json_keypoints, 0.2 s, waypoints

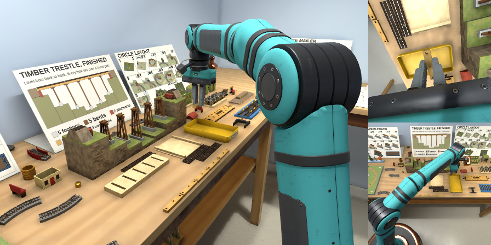R 798 126 138, 0 0 -100, 59 81 0, 13. Base. Camera -134 241 445, 92 -6 -38, -7 -100 -1
{"arm": {"points": [798.0, 125.1, 258.2, 788.2, 112.2, 138.2, 807.8, 138.9, 138.3]}, "base": [0.0, 0.0, 0.000]}

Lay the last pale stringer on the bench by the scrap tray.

{"arm": {"points": [756.5, 78.0, 239.1, 747.8, 66.3, 119.1, 764.8, 89.4, 119.1]}, "base": [0.1, -0.1, 0.000]}
